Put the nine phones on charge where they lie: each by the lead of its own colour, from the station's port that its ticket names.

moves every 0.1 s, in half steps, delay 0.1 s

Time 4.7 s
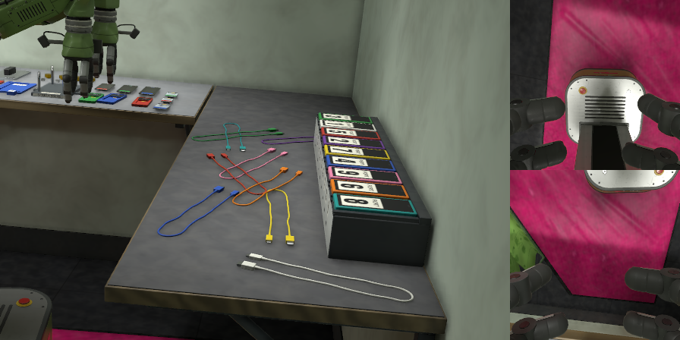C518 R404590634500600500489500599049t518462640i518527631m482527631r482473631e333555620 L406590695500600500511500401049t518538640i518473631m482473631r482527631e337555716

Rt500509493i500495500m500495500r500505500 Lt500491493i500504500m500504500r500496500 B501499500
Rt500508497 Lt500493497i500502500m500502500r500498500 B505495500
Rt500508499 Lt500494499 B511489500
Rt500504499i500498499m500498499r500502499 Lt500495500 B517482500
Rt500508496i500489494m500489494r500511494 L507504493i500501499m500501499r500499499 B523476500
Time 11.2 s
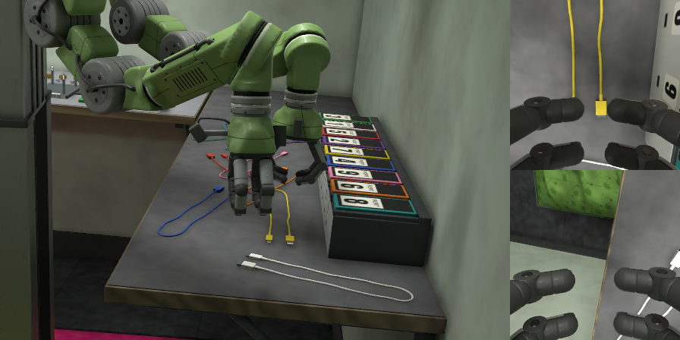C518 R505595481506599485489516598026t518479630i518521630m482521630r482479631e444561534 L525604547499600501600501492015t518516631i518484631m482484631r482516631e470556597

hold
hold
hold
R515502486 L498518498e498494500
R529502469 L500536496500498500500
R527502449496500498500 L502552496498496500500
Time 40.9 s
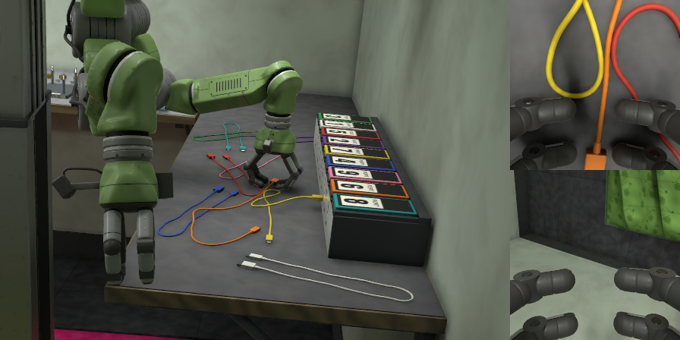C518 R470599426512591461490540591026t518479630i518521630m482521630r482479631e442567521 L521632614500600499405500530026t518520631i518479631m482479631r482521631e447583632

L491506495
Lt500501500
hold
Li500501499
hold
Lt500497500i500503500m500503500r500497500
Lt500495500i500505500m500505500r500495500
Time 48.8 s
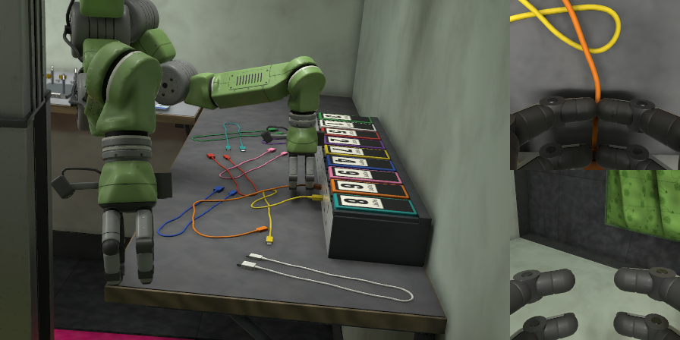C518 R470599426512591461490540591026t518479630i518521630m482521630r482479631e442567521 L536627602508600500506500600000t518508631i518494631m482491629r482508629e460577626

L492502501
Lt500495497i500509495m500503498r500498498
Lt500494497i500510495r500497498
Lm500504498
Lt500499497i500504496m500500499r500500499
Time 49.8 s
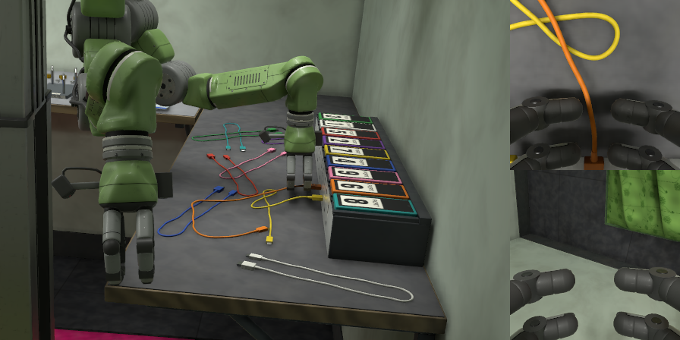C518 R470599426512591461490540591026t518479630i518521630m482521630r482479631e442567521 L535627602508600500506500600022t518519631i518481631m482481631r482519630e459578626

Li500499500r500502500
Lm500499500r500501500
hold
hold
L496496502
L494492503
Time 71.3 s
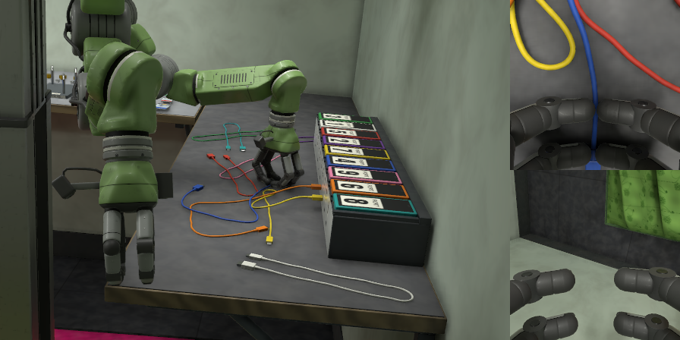C518 R470599426512591461490540591026t518479630i518521630m482521630r482479631e442567521 L523632619499600500424500565000t518508630i518493630m482491630r482508630e448576633

Lt500496500m500499500
Lt500498500i500503500
Lt500497497i500506496m500505497r500494497
Lt500496497i500507496m500507497r500493496
hold
hold
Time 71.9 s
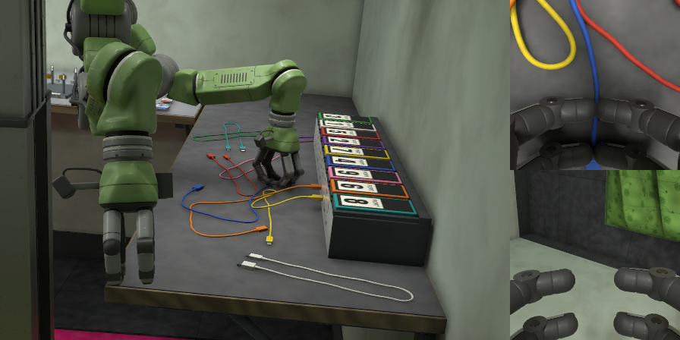C518 R470599426512591461490540591026t518479630i518521630m482521630r482479631e442567521 L523632619499600499424500565000t518508631i518494631m482491630r482507630e448576633

hold
Lt500495497i500507496m500507497
L498500502i500508495r500493496
L498494502i500509495m500508496r500492496
L498486502t500494496i500510494m500509495r500491495
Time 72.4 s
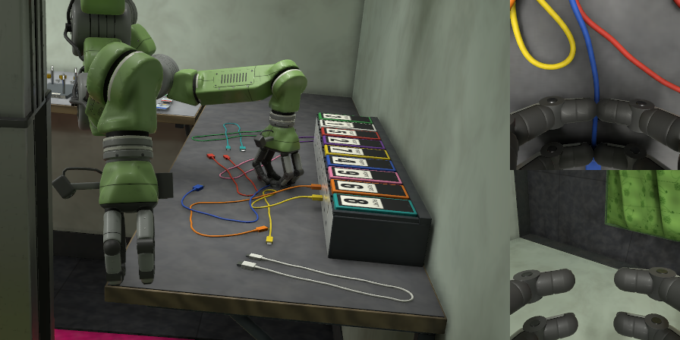C518 R470599426512591461490540591026t518479630i518521630m482521630r482479631e442567521 L523632619499600500424500565000t518507631i518494631m482492630r482507631e448576633

L498480500t500493495m500510494r500490494
L498478500i500511493
L498480500t500492495i500512492m500511493r500489493
L498486502i500513492m500512493r500488493
L498494502t500491494r500488492
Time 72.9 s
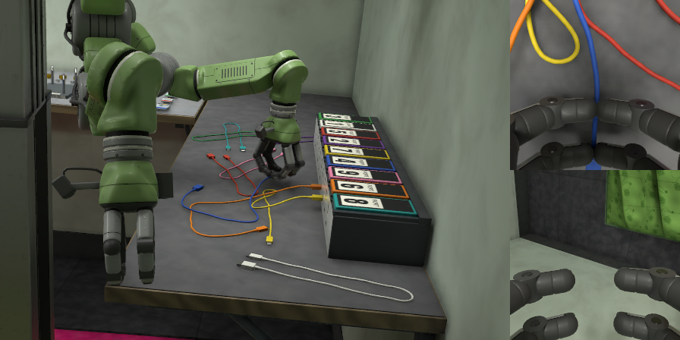C518 R470599426512591461490540591026t518479630i518521630m482521630r482479631e442567521 L523626619500600500424500565000t518507631i518494631m482492630r482507631e449575633

hold
Li500513491
Lr500487492
L498496498498506500500t500489492i500517488m500516489r500484489
L499484490498520500500m500517489r500483489
L500470480498534500500t500488491i500518487r500483488
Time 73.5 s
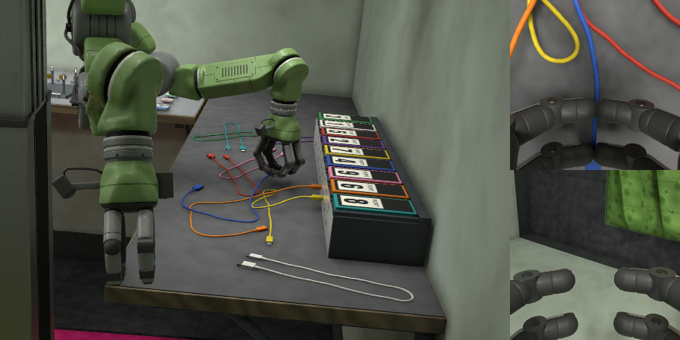C518 R470599426512591461490540591026t518479630i518521630m482521630r482479631e442567521 L523625619499600499425500567000t518507631i518494631m482492630r482507631e449574633

L501458472498546502500m500518488r500482487
L503454468496552502500t500487491i500519486m500519487r500481487
L503452468496554504500t500487490i500520485r500481486
L503450466498556504500t500486490i500521485m500520486r500480486
L503452466498558504500i500521484m500521486r500479485
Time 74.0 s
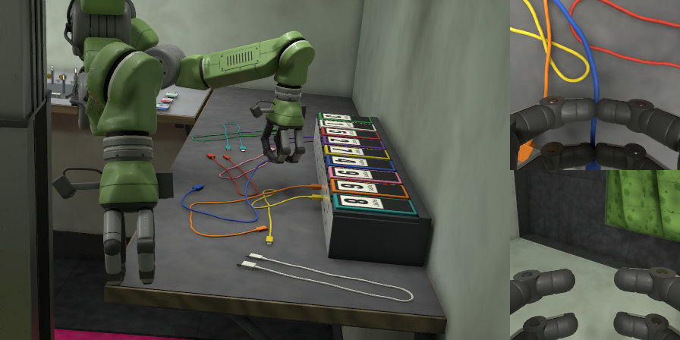C518 R470599426512591461490540591026t518479630i518521630m482521630r482479631e442567521 L524614611497600498459501591000t518507631i518494631m482492630r482507630e453568631

L504462463498554504500t500485489i500522483m500522485r500479484
L509480465498544502500i500523482m500522484r500478483
L515500468498532502500t500484488m500523483r500477483
L520518476498518502500i500524481r500476482
L523522486498508500500t500483487i500525480m500524482r500476481
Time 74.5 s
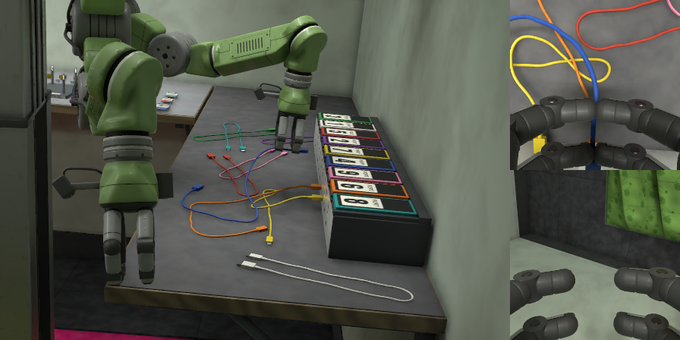C518 R470599426512591461490540591026t518479630i518521630m482521630r482479631e442567522 L527606601493600499503501600000t518507631i518494631m482492630r482507630e460560626

L520516494m500525481
L512508501t500483486i500526478m500525480r500475479
Lt500482486i500527478m500526480r500474479
Lt500482485i500527477m500527479r500473478
L498500500i500528476m500527478
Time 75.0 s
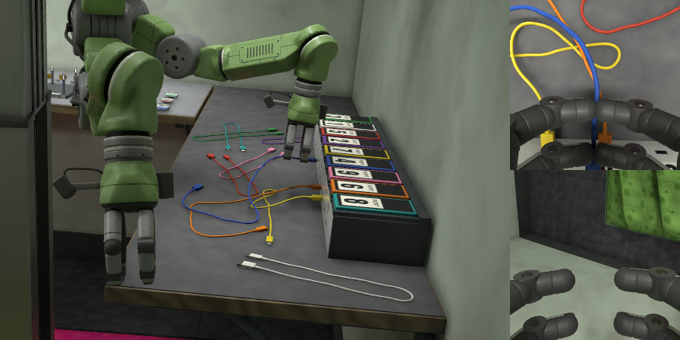C518 R470599426512591461490540591026t518479630i518521630m482521630r482479631e442567522 L531609599492600499506502600000t518506631i518494631m482492630r482507630e464561624

Lt500481484m500528477r500472476
Li500529475
Lt500480483i500529474m500529476r500471475
Li500530473m500529475r500471474
Lr500470474
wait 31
Re502512496 L504502502e512504497
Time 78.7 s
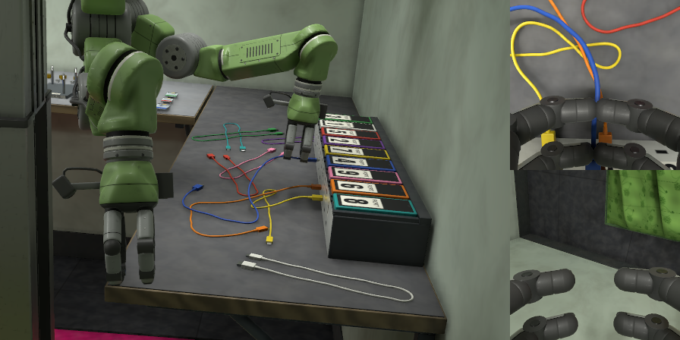C518 R470599426512591461490540591026t518479630i518521630m482521630r482479631e442567522 L531609599492600499506502600000t518506631i518494631m482492630r482507631e464561624

L510504501500500502500
L512504501
L512500501500500502500
L508502501
L506502501
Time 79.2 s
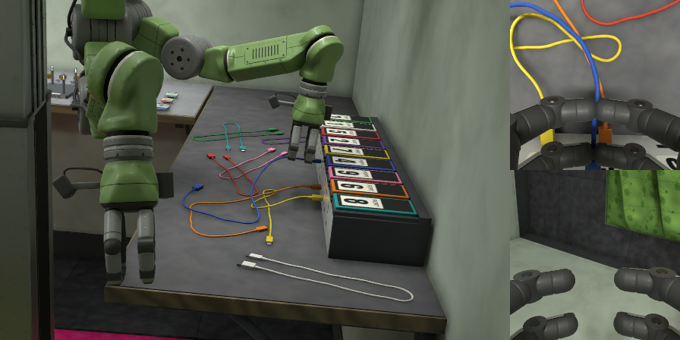C518 R470599426512591461490541591026t518479630i518521630m482521630r482479631e442568521 L534609599491600499506502600000t518506631i518494631m482492630r482507631e467561624

L506502501
L508500501
L512500501
L516502500
L520500500
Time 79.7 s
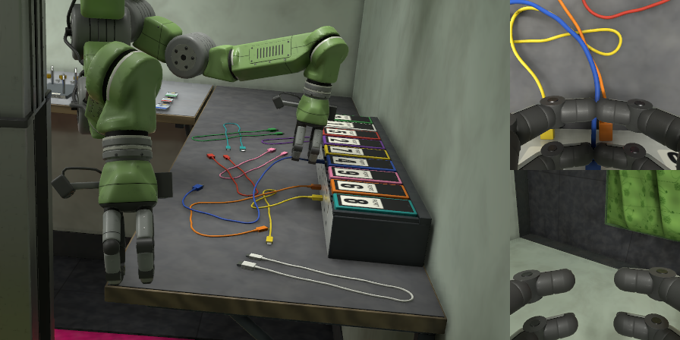C518 R470599426512591461490540591026t518479630i518521630m482521630r482479631e442568521 L536609598490600499506502600000t518506631i518494631m482492630r482507631e470560623

L522500500
L520500502
hold
hold
L510500501
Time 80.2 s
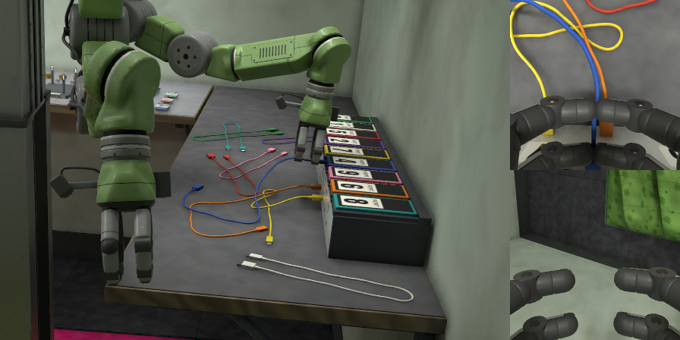C518 R469599427512591461491540591026t518479630i518521630m482521630r482479631e442568521 L537610598490600499506502600000t518506631i518494631m482492630r482507631e471560623

L504500502
L498500502
L494500503
L492500503
hold
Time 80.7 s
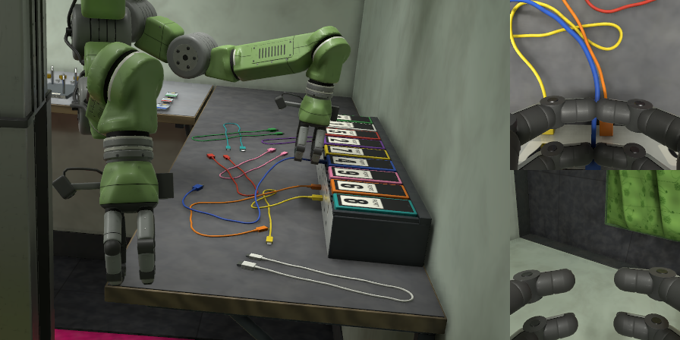C518 R470599426512591461490540591026t518479630i518521630m482521630r482479631e442568521 L537609598491600499506502600000t518506631i518494631m482492630r482507631e470560623

hold
hold
L498502500
hold
Lt500482484i500527476m500527477r500473477
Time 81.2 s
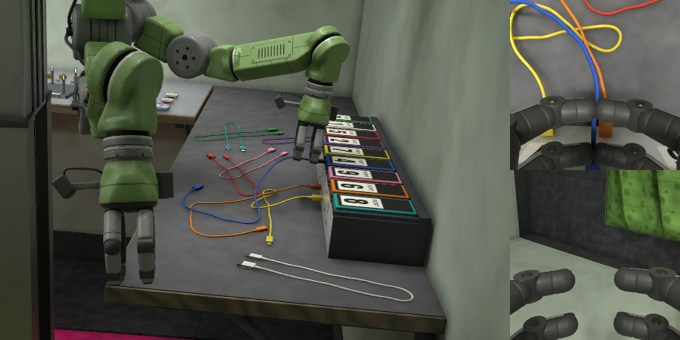C518 R470599426512591461490540591026t518479630i518521630m482521630r482479631e442568521 L536609598491600499506502600000t518506631i518494631m482492630r482507631e470560623

Lt500492492i500515488m500515489r500486489
Lt500504498i500497497m500499498r500502498
Lt500509500i500490500m500493500r500509500
Lt500509500i500489500m500491500r500510500
Lt500507501i500491502r500509501
Lt500502501i500497501m500497501r500503501
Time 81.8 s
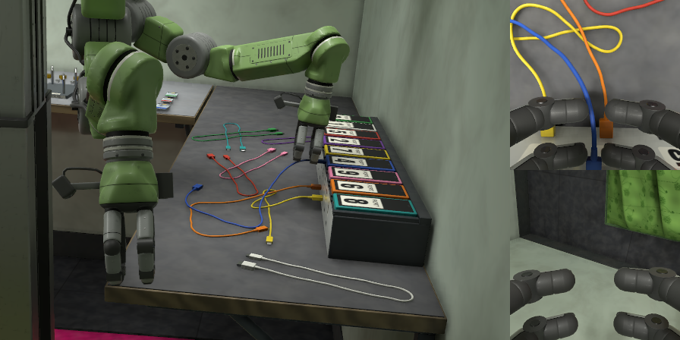C518 R470599426512591461490540591026t518479630i518521630m482521630r482479631e442568521 L536609598491600499506502600014t518515630i518486630m482486630r482514630e470560623

L498502502
L498498502t500499500r500499500
L496494502
L490484503500498500500
L482468502500496500500
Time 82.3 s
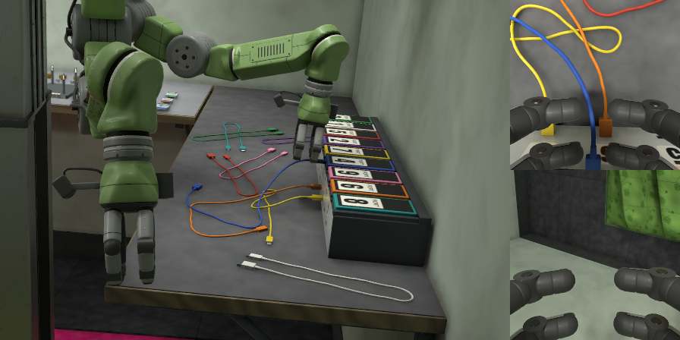C518 R470599426512591461490540591026t518479630i518521630m482521630r482479631e442568521 L536608598491600499506501600016t518516630i518484631m482484631r482516631e470560623

L466460499502490498500
L443464498502476498500
L425476497500460498500
L413490494500448498500
L407500491502442498500
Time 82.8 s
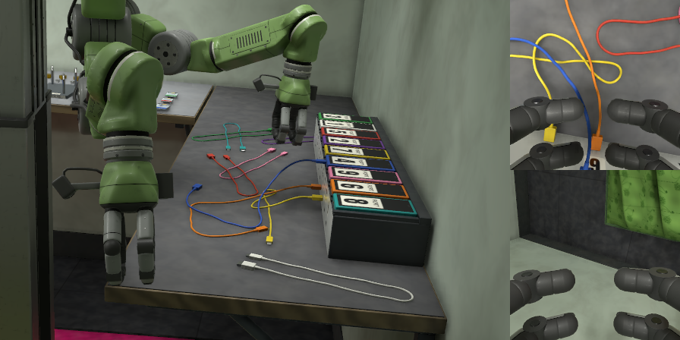C518 R470599426512591461490540591026t518479630i518521630m482521630r482479631e442568521 L523599598494600498483501599015t518516630i518484631m482484631r482516631e459559625

L405504491502438498500
L407512491502438498500
L409522491502440500500
L413538492502444500500
L417558492502448500500
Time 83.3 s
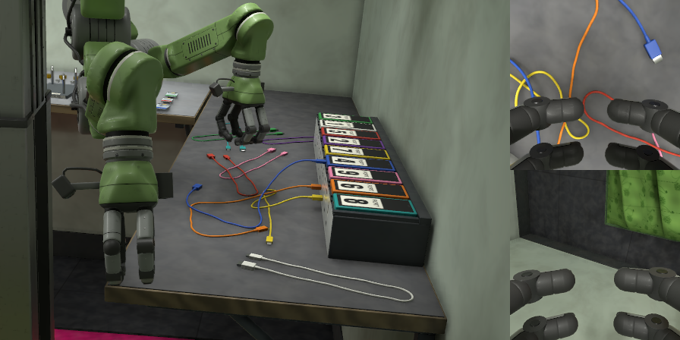C518 R470599426512591461490540591026t518479630i518521630m482521630r482479631e442568521 L498602595499600497433501574015t518516630i518484631m482484631r482516631e438567631

L421572492504448500500
L425576493504450500500
L433568495502456500500
L445556495500464502500
L464540500500478502500
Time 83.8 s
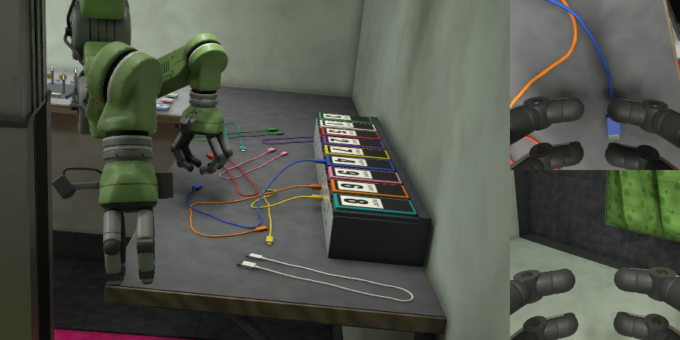C518 R470599426512591461490540591026t518479630i518521630m482521630r482479631e442568521 L478619593501600500407501538015t518516630i518484631m482484631r482516631e424583639

L482520502500490502500
hold
hold
L500516504
L499528506498500500500
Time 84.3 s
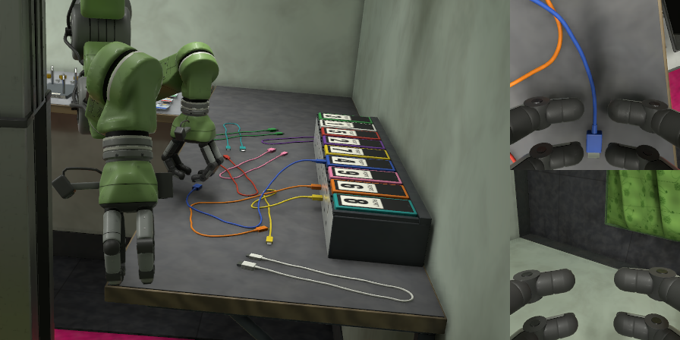C518 R470599426512591461490540591026t518479630i518521630m482521630r482479631e442568521 L475623593500600500405500531015t518516630i518484631m482484631r482516631e421585642

L499534506
L499536506496500500500
L498532504
L498524502
L498516502
